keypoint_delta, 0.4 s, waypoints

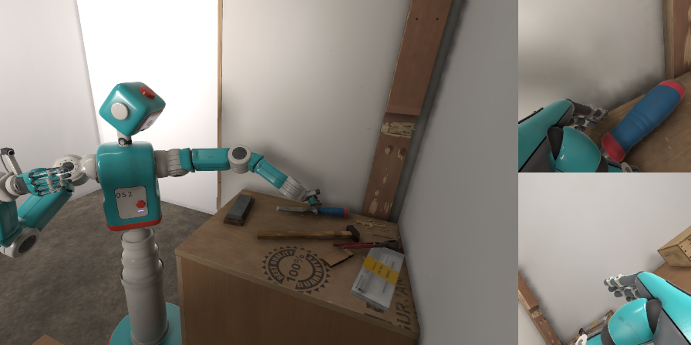R -389 216 505, 83 -17 54, 50 -20 -84, 63, tips 10 -8 81, 14 69 82, 3 70 83, -8 70 80, -19 69 68. L 241 449 830, 58 81 -9, -32 13 -94, 57, tips 10 3 82, 13 -63 84, 3 -64 83, -8 -65 80, -18 -64 70. Camera 472, 2 36 93, 100 -6 0

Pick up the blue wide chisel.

R500500500500500500500500500 L503504500498501504498502495t501495500i501497499m500505500r500504500l499501500
